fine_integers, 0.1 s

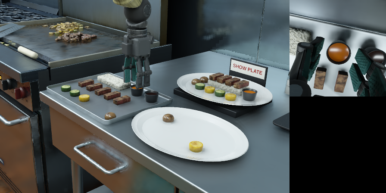R 950 -189 57, 0 1 -100, -4 -100 -1, 59. Camera 242 -1113 458, 58 72 -37, 78 -62 2
95050,-18901,5714,-31346,704,-44,5867

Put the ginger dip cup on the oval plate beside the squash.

95081,-18894,5178,-31341,700,-52,5865
